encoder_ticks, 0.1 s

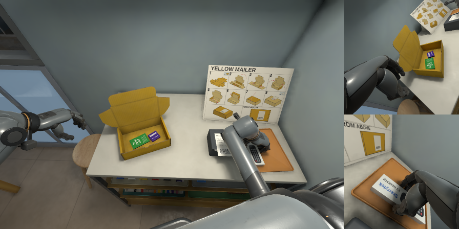R joints -13 15 5 102 -22 -96 96, 353 -499 27, -1 -1 -100, -24 -97 1, 47, tips 17 14 124, 26 77 125, 6 77 124, -15 77 121. L joints 9 61 -13 124 69 -59 -6, 529 230 220, 7 -8 -99, -72 69 -11, 34, tips 17 -22 124, 26 -72 125, 6 -72 125, -15 -72 121. Torso joints 792. Base. Head -17 50. Camera 124 -23 693, 61 -19 -77, -29 -96 0
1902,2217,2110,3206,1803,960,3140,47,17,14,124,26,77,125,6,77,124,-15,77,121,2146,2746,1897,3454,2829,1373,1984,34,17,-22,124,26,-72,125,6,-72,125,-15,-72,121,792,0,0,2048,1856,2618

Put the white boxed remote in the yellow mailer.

1903,2218,2115,3225,1803,944,3129,32,18,35,120,25,65,123,6,71,123,-15,74,120,2146,2747,1898,3455,2829,1374,1984,34,17,-21,124,26,-72,125,6,-72,125,-15,-72,121,792,0,0,2048,1857,2617
